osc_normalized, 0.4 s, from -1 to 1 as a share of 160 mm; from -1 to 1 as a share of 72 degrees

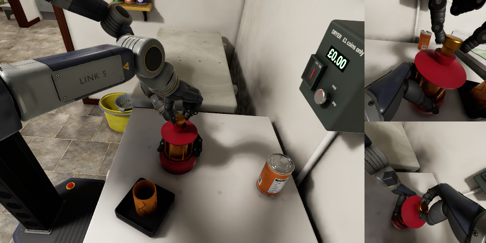R 554 -43 183, 0 0 -100, 74 67 0, 23, tips 15 27 125, 24 64 126, 6 66 125, -10 43 56, -22 42 51. L 558 -38 39, -4 -77 -64, -100 4 1, 96, tips 16 13 123, 22 -101 126, 5 -107 125, -12 -104 122, -28 -97 106. Base. Camera 565 -486 556, -1 75 -66, 100 5 5

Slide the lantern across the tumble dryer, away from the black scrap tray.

[0.001, 0.001, 0.005, -0.001, -0.001, -0.254, 0.84, 0.000, 0.000, 0.000, 0.000, 0.000, 0.000, 0.000, 0.000, 0.000, 0.000, 0.000, 0.000, 0.000, 0.000, 0.000, 0.000, 0.000, 0.000, 0.000, 0.000, 0.000, -0.80, 0.000, 0.000, 0.000, 0.000, 0.000, 0.000, 0.000, 0.000, 0.000, 0.000, 0.000, 0.000, 0.000, 0.000, 0.000, 0.000, 0.000, 0.000]
